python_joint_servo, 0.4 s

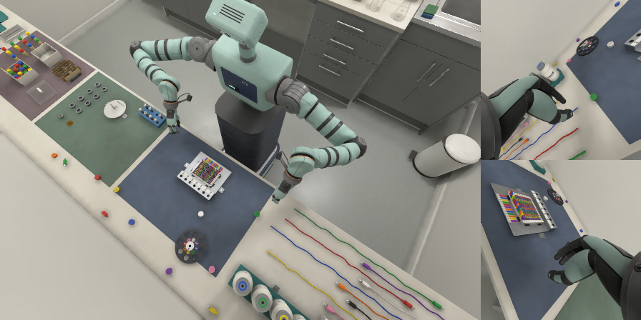R joints 55 75 -46 144 80 -86 83, 387 -169 117, 0 0 -100, 91 42 0, 21, tips 13 23 104, 20 57 105, 5 56 105. L joints 4 78 26 128 102 -104 70, 403 398 191, 0 -1 -100, -100 -8 0, 7, tips 13 -25 104, 13 -53 106, 6 -37 62. Torso joints 239. Base. Camera 629 411 1012, -30 -24 -92, -59 81 -2
right.servo_j([0.964, 1.316, -0.808, 2.516, 1.390, -1.499, 1.456])
right.gripper.move(0.021)
right.move_thumb(0.013, 0.023, 0.104)
right.move_index(0.020, 0.057, 0.105)
right.move_middle(0.005, 0.056, 0.105)
left.servo_j([0.070, 1.353, 0.449, 2.242, 1.787, -1.809, 1.225])
left.gripper.move(0.007)
left.move_thumb(0.013, -0.025, 0.104)
left.move_index(0.013, -0.053, 0.106)
left.move_middle(0.006, -0.037, 0.062)
torso.move(0.239)
base.move(0.000, 0.000, 0.000)

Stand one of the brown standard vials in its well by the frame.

right.servo_j([0.616, 1.588, -0.515, 2.487, 1.467, -1.120, 0.977])
right.gripper.move(0.020)
right.move_thumb(0.012, 0.022, 0.105)
right.move_index(0.020, 0.055, 0.105)
right.move_middle(0.005, 0.057, 0.106)
left.servo_j([0.069, 1.357, 0.455, 2.245, 1.791, -1.812, 1.229])
left.move_index(0.012, -0.053, 0.105)
left.move_middle(0.006, -0.037, 0.063)
torso.move(0.238)
base.move(0.000, 0.000, -0.001)
